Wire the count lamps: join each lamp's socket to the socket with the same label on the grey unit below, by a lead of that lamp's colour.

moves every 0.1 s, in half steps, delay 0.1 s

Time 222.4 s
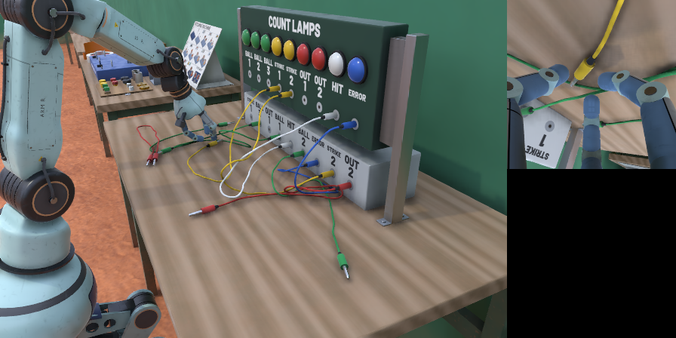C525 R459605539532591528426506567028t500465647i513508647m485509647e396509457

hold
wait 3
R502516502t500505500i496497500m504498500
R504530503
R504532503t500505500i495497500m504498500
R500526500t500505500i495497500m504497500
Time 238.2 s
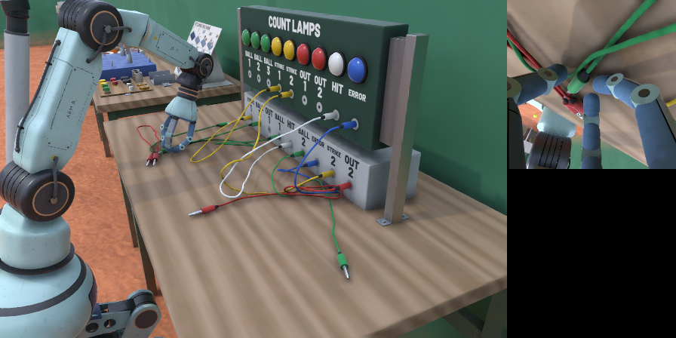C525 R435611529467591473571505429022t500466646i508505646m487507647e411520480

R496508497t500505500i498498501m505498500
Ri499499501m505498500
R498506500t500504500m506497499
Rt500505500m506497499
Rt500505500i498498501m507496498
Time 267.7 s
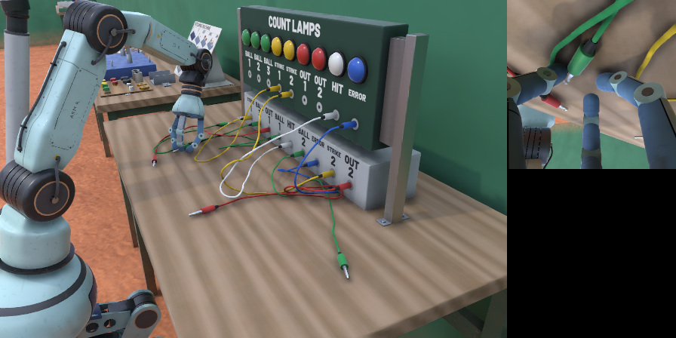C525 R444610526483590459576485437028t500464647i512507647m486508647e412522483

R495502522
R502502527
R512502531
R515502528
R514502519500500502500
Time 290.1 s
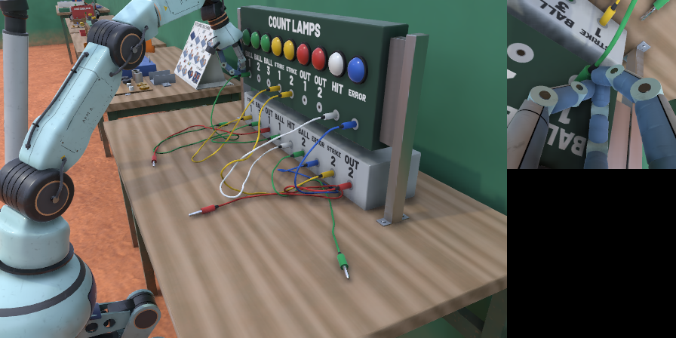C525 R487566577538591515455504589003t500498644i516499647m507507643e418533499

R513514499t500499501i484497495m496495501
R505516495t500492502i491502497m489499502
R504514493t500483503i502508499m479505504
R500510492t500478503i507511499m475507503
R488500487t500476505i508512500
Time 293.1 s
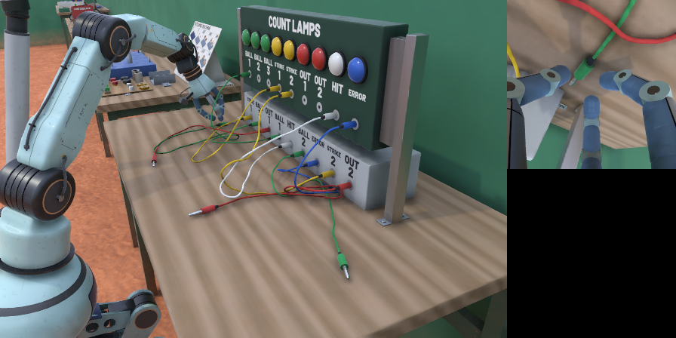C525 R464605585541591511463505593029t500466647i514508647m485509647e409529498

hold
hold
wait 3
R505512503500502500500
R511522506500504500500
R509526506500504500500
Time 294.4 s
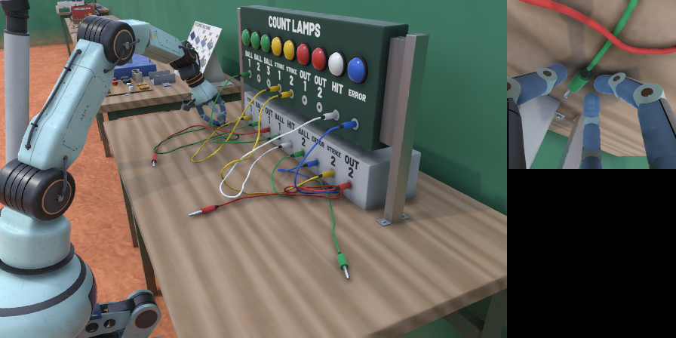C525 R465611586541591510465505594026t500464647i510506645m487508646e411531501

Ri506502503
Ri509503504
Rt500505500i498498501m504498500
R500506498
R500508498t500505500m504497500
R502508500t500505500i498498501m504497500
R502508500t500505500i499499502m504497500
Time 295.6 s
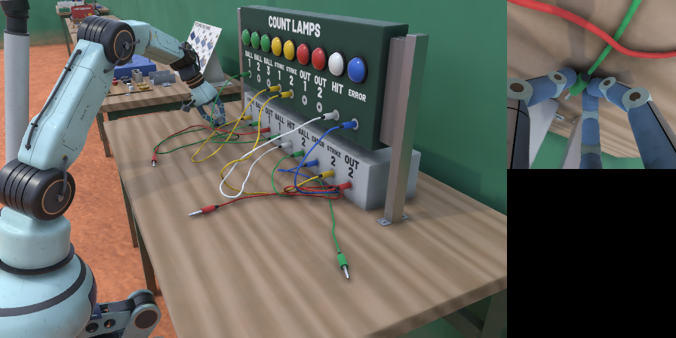C525 R465612586542590510465506594010t500474647i503502646m491504649e411531501

Rt500530483i469482468m538480464
Rt500539474i461478450m544476446
Rt500537475
R498502500i462479453m543479448
R492488498
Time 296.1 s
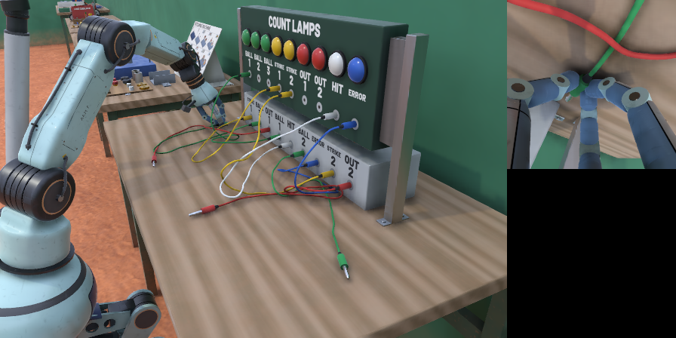C525 R465612585542590510465506594004t500478645i501500644m493500647e411531501

R485466495
R474436488t500530481i466480461m540480456
R465416482t500525486i470482470m536483466
R461406480t500525487i470483471m536483467
R462400478
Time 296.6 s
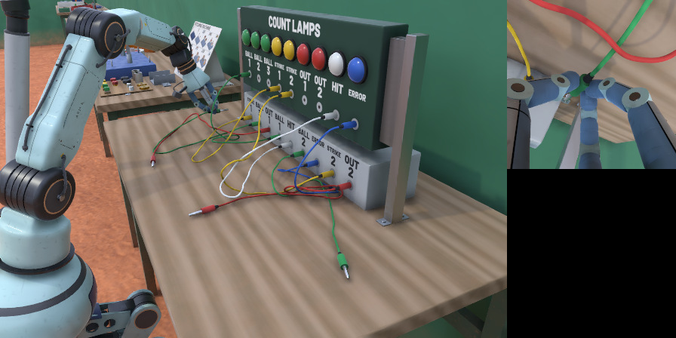C525 R459597582541590510465505594004t500478645i501501644m493501647e407526496

R472398470500498500500t500529483i467481464m539481460
R484400460500496500500t500532480i464479459m541480454
R503410446500494500500
R520420433500492502500t500528483i467481465m538481461
R533434419500492502500t500525487i470483471m536483467
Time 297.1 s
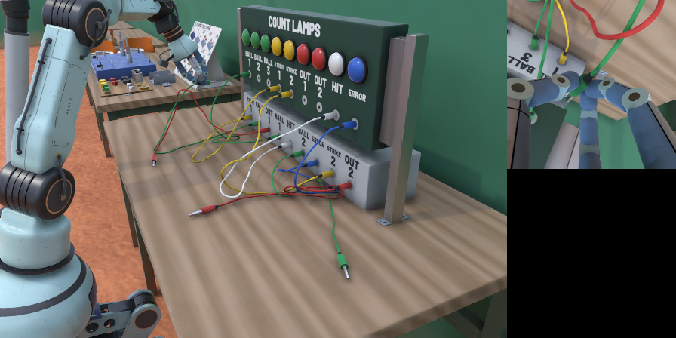C525 R455571571541590512462505592004t500479645i501501644m493501647e403518483

R539448410500494500500t500525486
R542462407498494500500
R544472405498494500500m536483466
R545488403500494500500
R548504406500494500500t500527484i469482467m538482463
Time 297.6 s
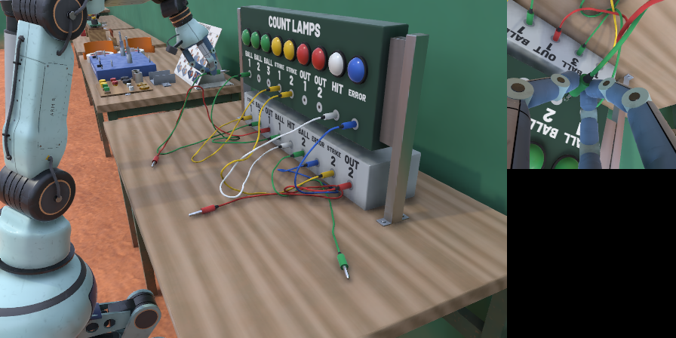C525 R466559546540590515455505589004t500478645i501501644m492501647e399511463

R551524433498494500500t500531481i466480461m540480457
R548540467498496500500t500534478i463479455m543479450
R539538492i464479456m542479451
R528526504t500528484i468481466m539481461
R515514505t500525487i471483471m536483467
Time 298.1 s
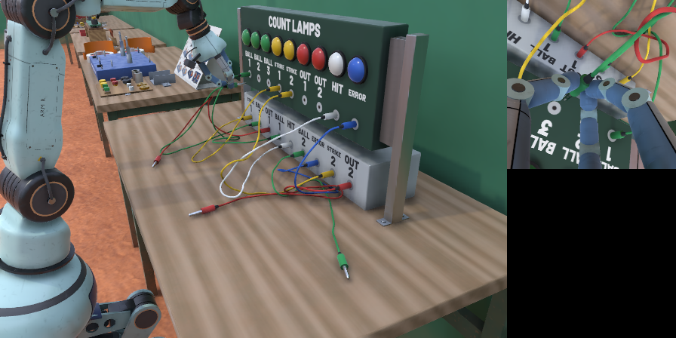C525 R478567534539590516452505588004t500479645i501501644m492501647e396510458

Rt500525486m536483466
hold
hold
R516500510500500502500
R533498519
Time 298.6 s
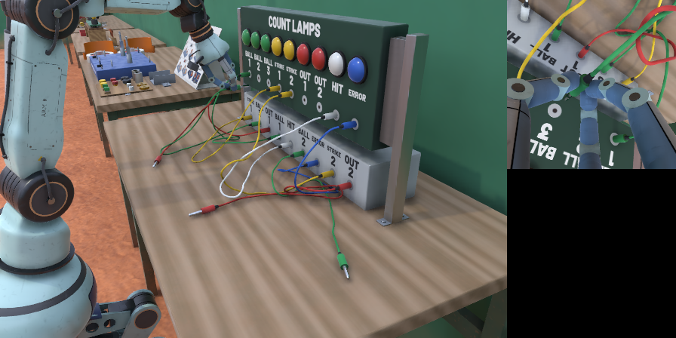C525 R480568535539590516452505588004t500479645i501501644m492501647e398510459

R543500527498500502500
R545498528498500502500
R540500523500500502500
R533502517
R526504514
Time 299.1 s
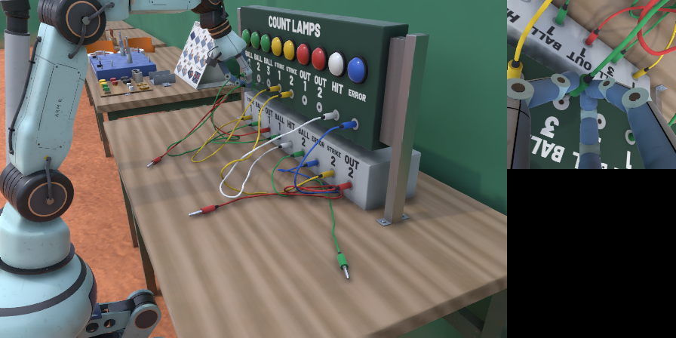C525 R491568541537592515452505588004t500479645i501501644m492501647e406514469

R520506512
R517502508
R513498505
R507498504t500529483i467481465m539481460
Rt500525486i470482470m536483466
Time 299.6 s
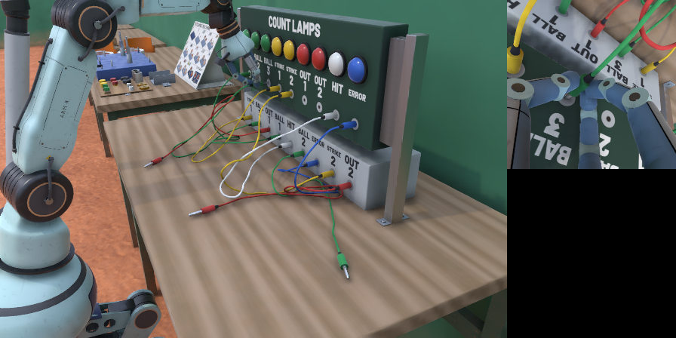C525 R496568544537591515452505588004t500479645i501501644m492501647e411517473

Rt500527485i469482468m538482463
Rt500530482i466480462m541481457
R502500500t500535476i462478452m544479447
R507502504
R515502505
R517502506t500534477
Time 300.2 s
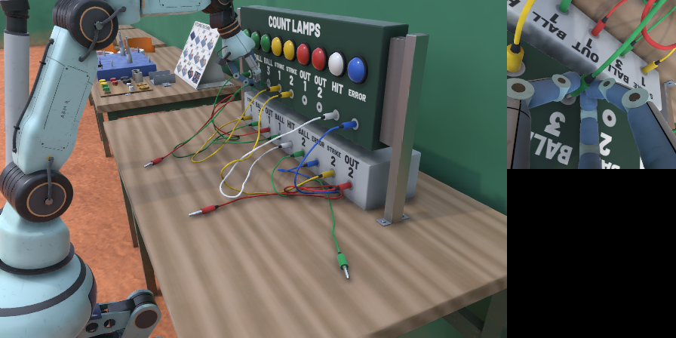C525 R496568544538591515452505588004t500480644i501502644m493501647e411518474

R515502507
hold
hold
R504502501t500527485i469481467m537481464
R500502500t500510496i487492491m515492491
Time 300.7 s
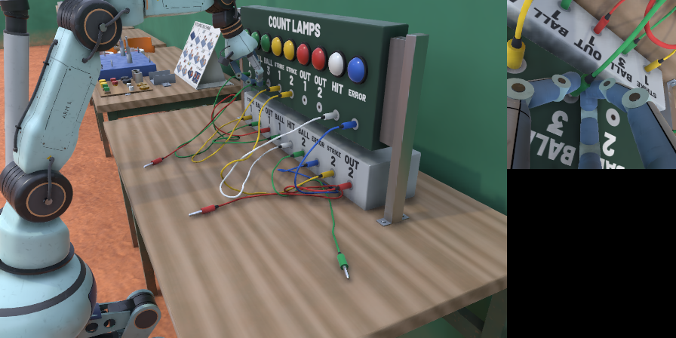C525 R498568544537591515452505588004t500480644i501502644m493501647e413519475

R500500498t500499500i501500500m499500500
R501498496t500497500i503501500m498501500
R492498490t500496500i504502500m497502499
R479498485t500491501i517509501m489508499
R475498484i521510501m489509498
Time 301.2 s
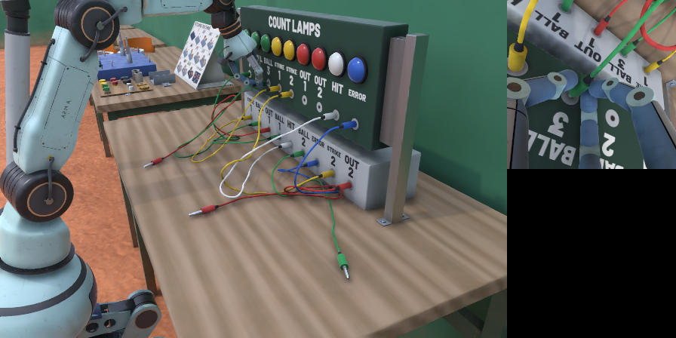C525 R497568543538591515452505588012t500475645i504504645m488503648e411518474

R478500489t500497501i517508501m491508499
R487500495t500504501i507503501m496504500
Rt500508501i501500501
hold
Ri499499500m501500500
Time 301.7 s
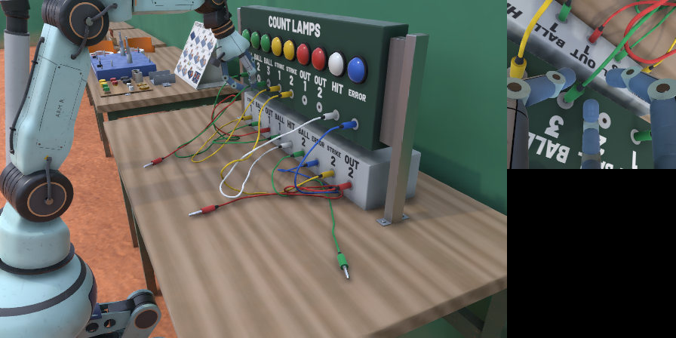C525 R493567541538591515452505588033t500475647i521512646m479512647e408515470

Rt500505500i496498500m505498500
R498500498t500505500i496498500
R497500495t500505500i496498500m505497500
Rt500505500i496498500m505497500
R498500500t500505500i496498500m505497500
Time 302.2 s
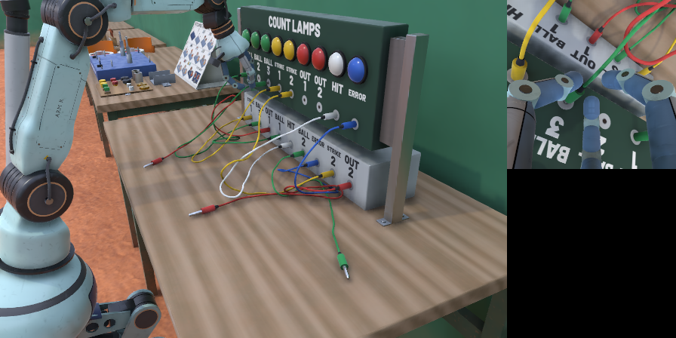C525 R492567540538591515452505588022t500482647i517510647m484509647e407515470

Rt500505500i496497500m505497500
Rt500505500i496497500m505497500
Rt500505500i496497500m505497500
Rt500506500i495498500m505497500
R504500501t500506500i495498500m505497500
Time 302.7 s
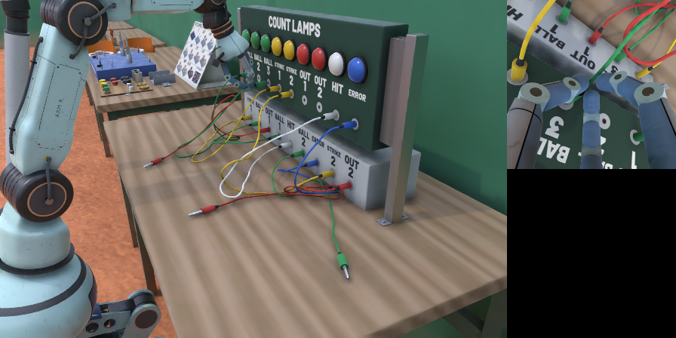C525 R492567540538591515452505588008t500488647i512507647m491505647e407515470

R505500503t500507499i495497500m505497499
R511502506i495496499m506497499
R518502510t500502498i494496499m506496499
R526502514i493495498
R529504516i492496498m503496499
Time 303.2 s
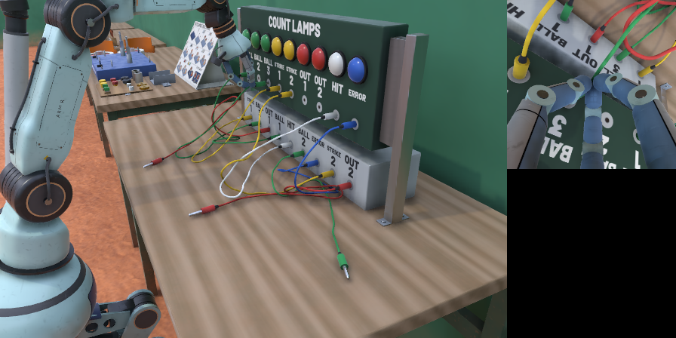C525 R494567541537591515452505588001t500491648i510505649m497504648e409516471

R529504516i490495497m499497499
R532506515t500508496i484493492m505492495
R528508514t500509496i483492491m507492495
Rt500510495i482492489m508491494
Rt500511495i482492489m509491494
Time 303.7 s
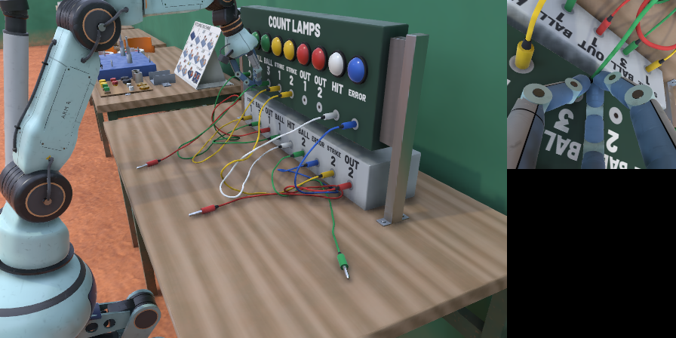C525 R498566543537592515452505588002t500490647i511504650m501504646e413519475

Rt500512494i480491488m510490492
R511508506
R505508505t500506496i487495491m503495495
R500508502t500495498i499502495m489502499
R496508499t500488500i508507497m480508501
R490504498t500486501i510508498m480508502
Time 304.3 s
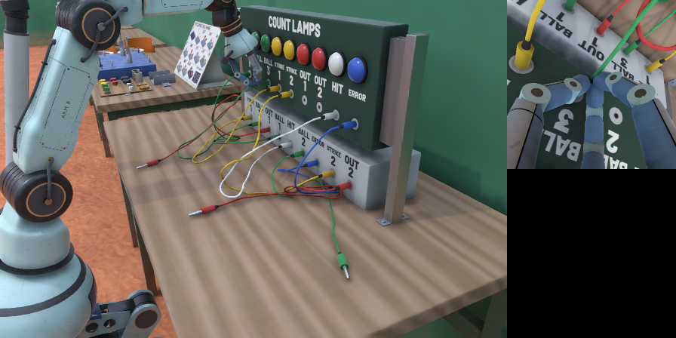C525 R498567543538591515452505588002t500489646i511505648m500504645e412518474

R481490492t500488501i510506500m482507503
R468480485500502500500t500496500i505503500m492503501
R448478475500510500500
R435484470500522500500
R441496471500544500500t500501500
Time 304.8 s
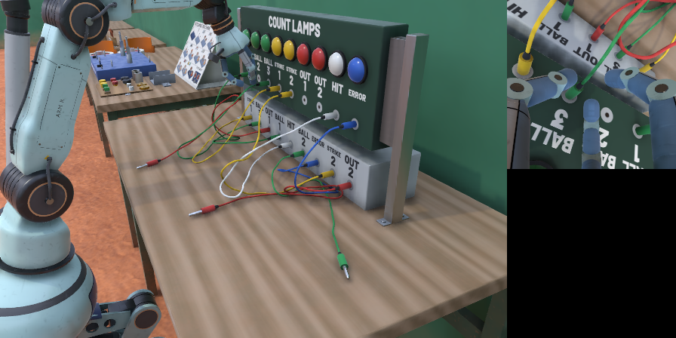C525 R491564540538591514455505589032t500475647i521512646m479512647e406514469

R454508478500564500500
R461514482498574500500
R461514482498576500500
R459518481500574500500
R457522479500572500500
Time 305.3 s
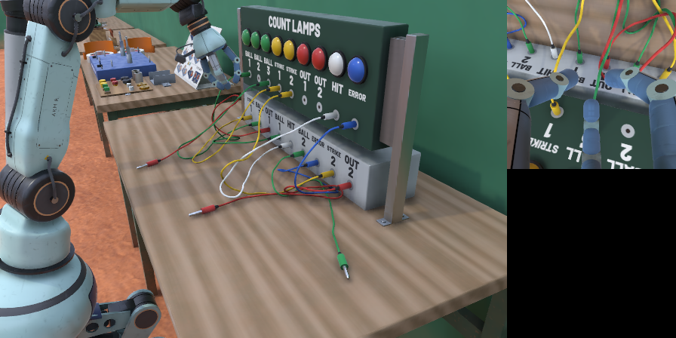C525 R477566532540591491511505599032t500476647i521512646m479512647e402513467

R456524476498574500500
R456526476498574500500
R456526476500572500500
R452526474500570500500
R452528474500570500500
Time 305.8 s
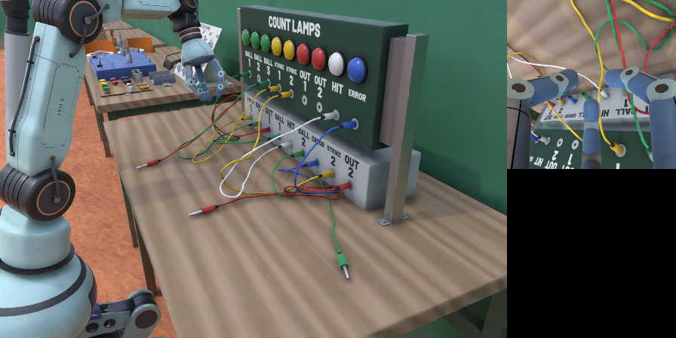C525 R464573525526591467572505569032t500476647i521512646m479512647e404514471

R452532474500570500500
R453534472498570502500
R451532471498570502500
R451536471500570500500
R451538469500570500500
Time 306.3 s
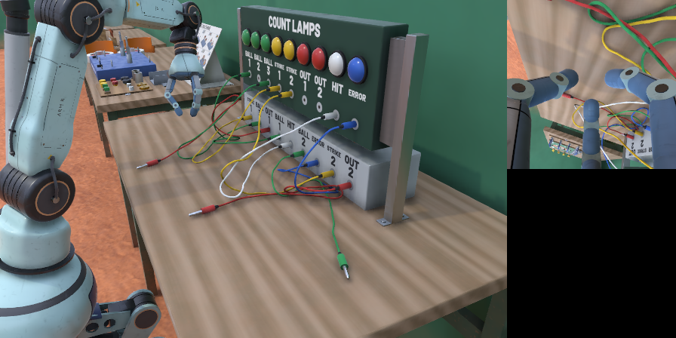C525 R450581517500591458599505510032t500476647i521512646m479512647e404514471

R453538470500570500500
R453542472500570500500
R455544472500568500500
R457548473500566500500
R464546476500558500500
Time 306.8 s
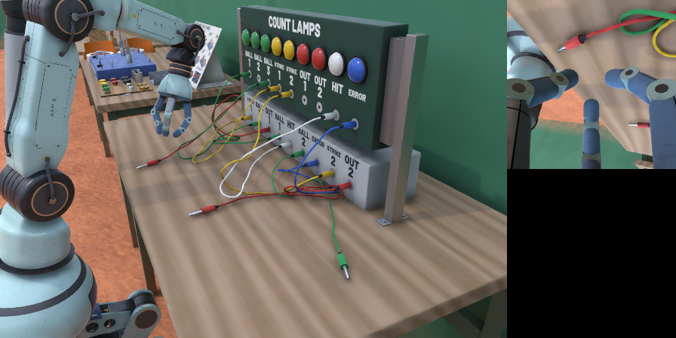C525 R436593509474591467584505447032t500476647i521512646m479512647e402512464

R473544482500548500500
R484540488500530500500
R491532494500512500500
R496518499
R500506500
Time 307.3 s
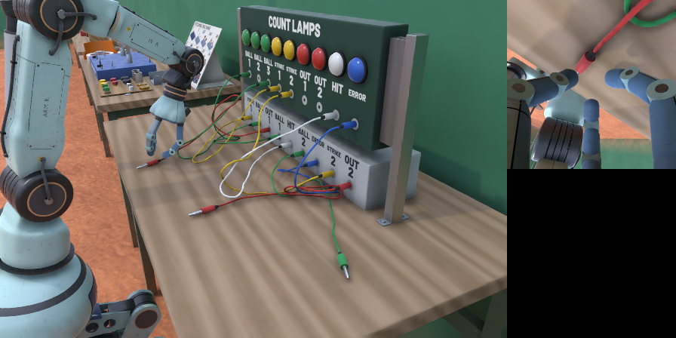C525 R429604505463591479559505420032t500476647i521512646m479512647e399511461

hold
hold
Rt500488500i491495500m508496500
hold
hold
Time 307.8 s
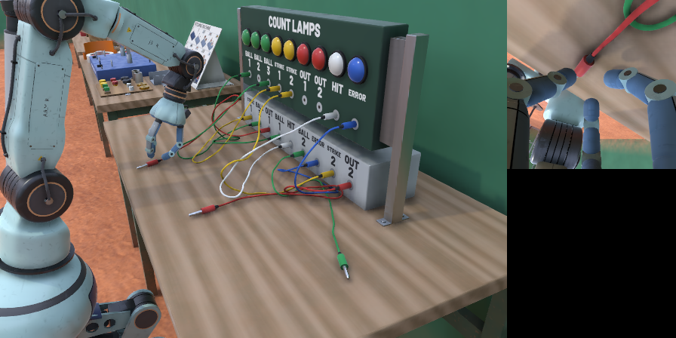C525 R429605505464591479559505420031t500471647i517510647m482510647e400511461

hold
hold
hold
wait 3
R496512499
R494522501
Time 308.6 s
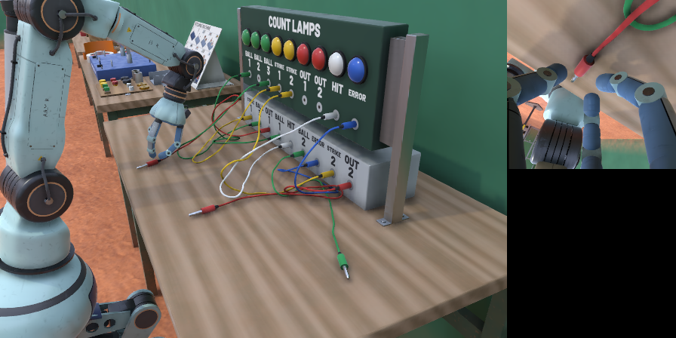C525 R429605505464591479559505420027t500464647i512507646m487508647e400511461

R498526502
R500524500
R500518500500502500500
R500510500
Ri501500501
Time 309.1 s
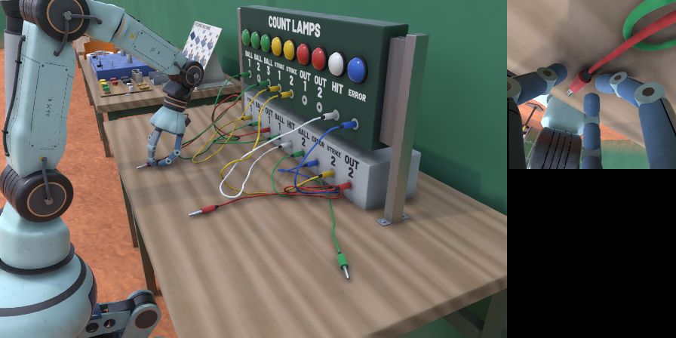C525 R429611506463591479559505419026t500464647i511507646m487508647e401512463

Ri503500502
Ri505501503
Ri506501504
R498504500t500505500i498498501m505497500
R498506500i497498501
R498508500t500505500i497498501m505497500
R500508500t500505500i497498501m505497500
Rt500505500m505497499
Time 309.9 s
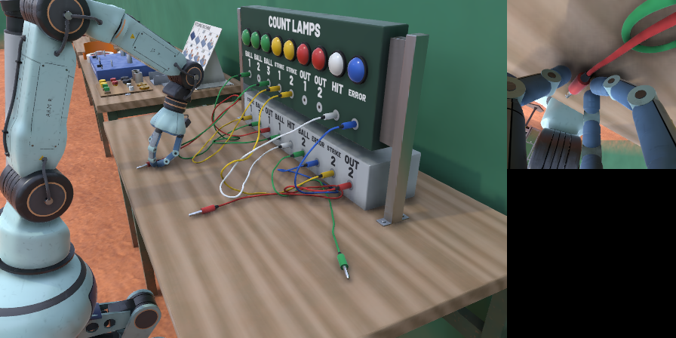C525 R429612505463591479559505419016t500469647i505503645m491505647e401512463

Rt500505500m506497499
R498506500t500506500
Rt500506500
Rt500506500
Rt500509496i492495494m515493491
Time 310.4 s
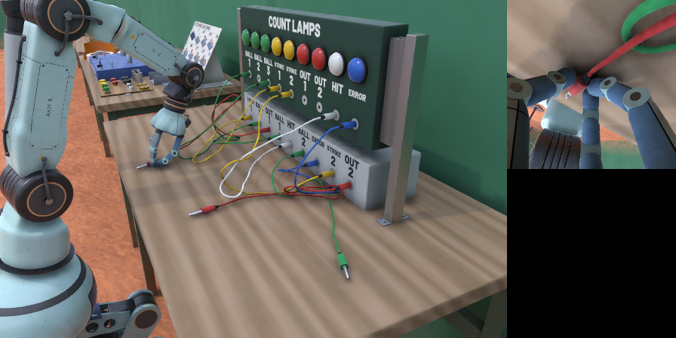C525 R429612506463591479559505419010t500474647i503502646m491504649e402512463

Rt500524487i474485477m532482473
Rt500536476i463478456m543476451
Rt500537474i460478450m544476445
R502502498500498500500t500536475i461478451m544477446
R507486497i462478452
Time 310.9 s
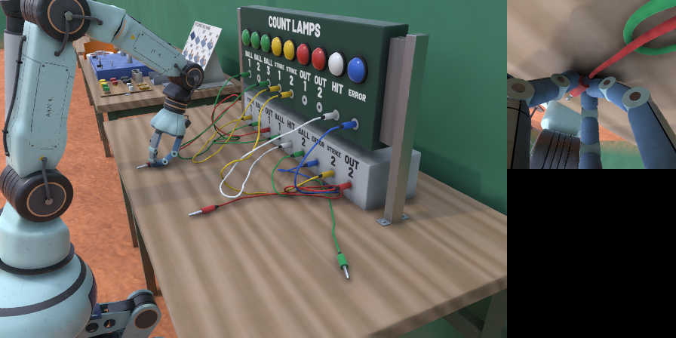C525 R429612506463591479559505419004t500478645i502501644m493501647e402512463

R513468497500494500500t500535476
R524456495500474500500t500531481i465479461m541479455
R533452490500452500500t500526486i470482470m537482465
R541452488500440500500t500527485i469481468m538481462
R546454487498436500500t500530481i466480461m541479455
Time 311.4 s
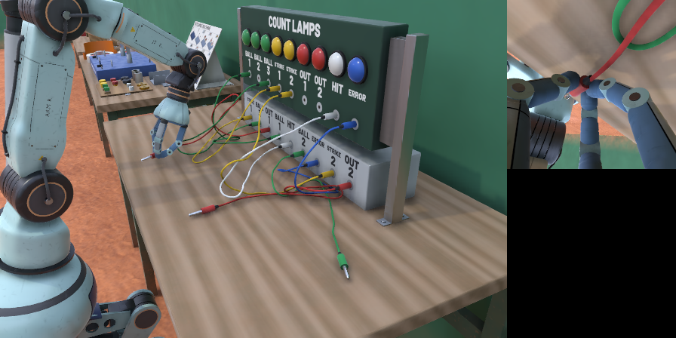C525 R434604504468591473573506432004t500479645i502501644m493501647e401511463

R548456487498434500500t500534478i463478455m543478449
R548458487500434500500t500535476i462478452m544477446
R548462486500436500500
R550462484500434500500t500531481i465480461m541479455
R552464484500432500500t500529483i467480465m540480459
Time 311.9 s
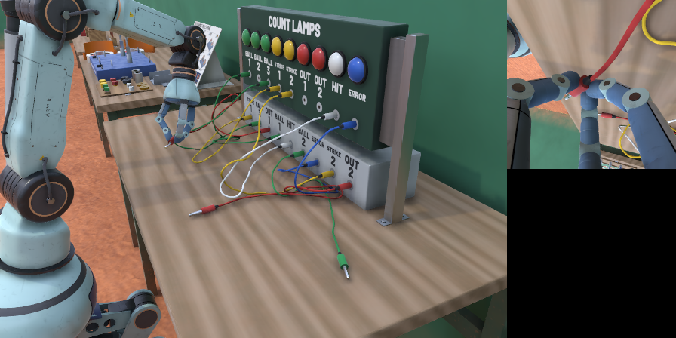C525 R447592500490591459599505487004t500479645i501501644m493501647e400511462

R552464484500432500500t500527484i469481467m538481462
R550466484500434500500t500530482i466480462m541479456
R550468484500434500500t500527484i468481467m538481462
R550468484500434500500
R553470482500432500500
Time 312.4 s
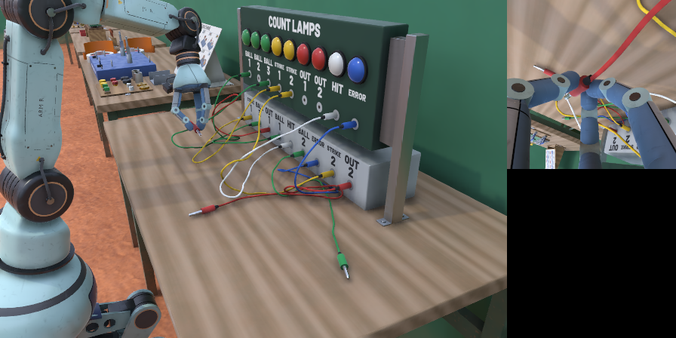C525 R462582495516591461587505549004t500479645i502501644m493501647e395509457

R553470482500432498500t500531481i466480461m541479455
R554470485500432498500t500534478i463478455m543478449
R554472485500434500500t500535476i462478452m544477446
R554474485500434500500
R552476484500432500500
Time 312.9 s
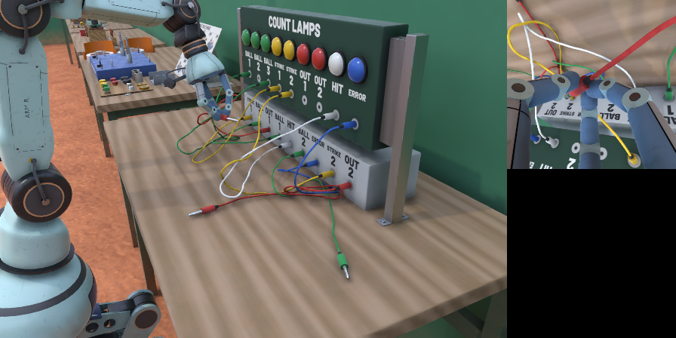C525 R478574491536591479541505591004t500479645i501502644m493501647e388508451

R552478484500432500500
R556480485500430498500t500531481i466479461m542479455
R556484487500432498500t500528484i467480465m540480459
R547488491500440500500i468480465
R540492494500450500500t500525486i470482470m537482465
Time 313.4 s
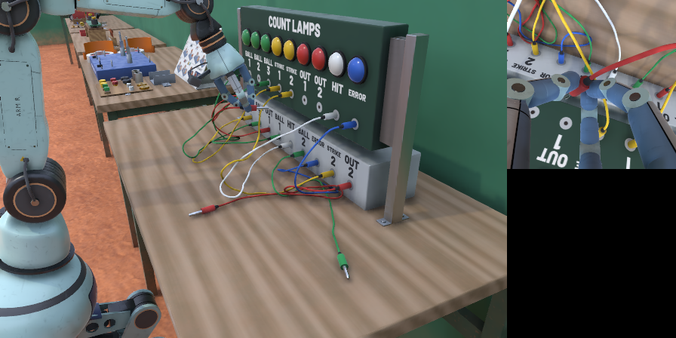C525 R493568488542591505479505598004t500479645i501502644m493501647e386508454

R531500498500466498500
R524504501500480498500
R512504501
R504502501
hold
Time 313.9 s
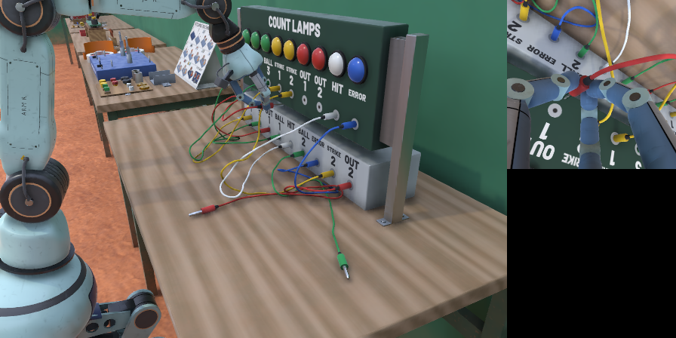C525 R501568488539590516452505588005t500478645i501502644m493501647e392509457

hold
R516500510500498498500
R533502519503498495500
R544504526503498495500
R545502528503498495500
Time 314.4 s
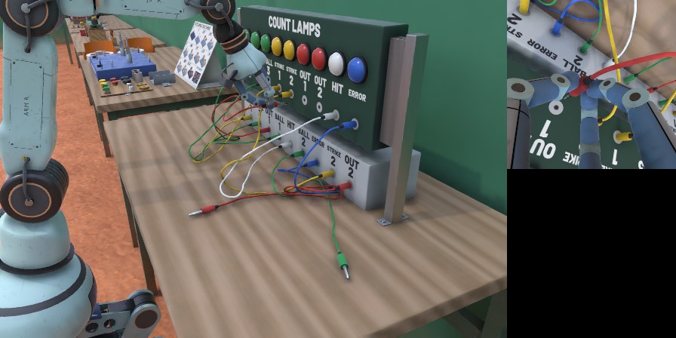C525 R504568490541590517452505587005t500478645i501502644m493501647e395509457

R540502523
R533502517500500498500
R526504514
R522504513
R516502510
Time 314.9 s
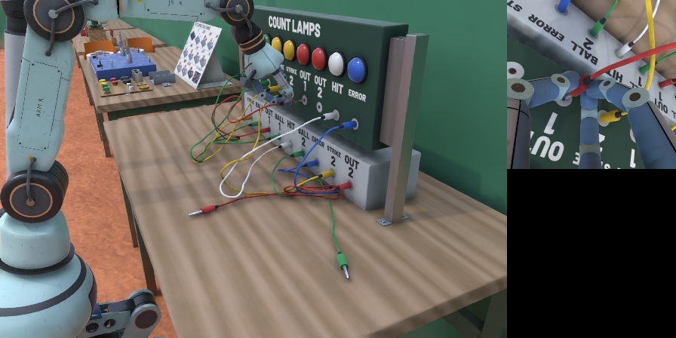C525 R515568496543588519451505587005t500478645i501502644m493501647e404512460

R513500507t500529483i467480464m540480459
Rt500532480i464479458m543479452
Rt500535477i462477452m545478446
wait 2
R505502503
R509502504
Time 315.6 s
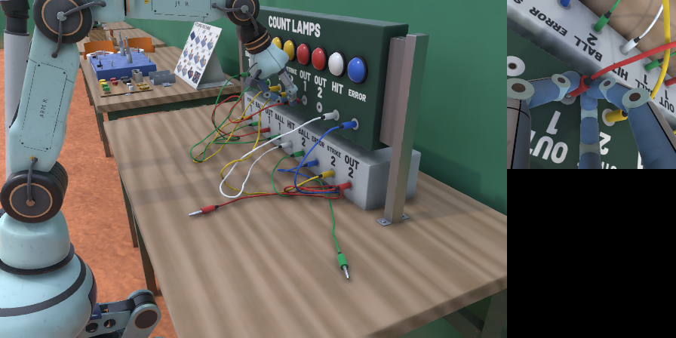C525 R517568497543588518452505587004t500479645i501502644m493501647e407513461

hold
hold
R502500502
hold
hold
R507500504
